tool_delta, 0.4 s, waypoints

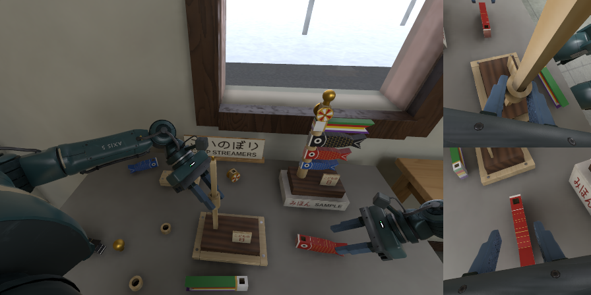R 303 522 265, -71 69 15, 20 0 98, 48. L -18 432 321, 61 66 -43, -57 -1 -82, 28. Base. Camera 594, 0 63 78, 100 0 0

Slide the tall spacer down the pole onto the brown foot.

R500500500 L435499557500500500472
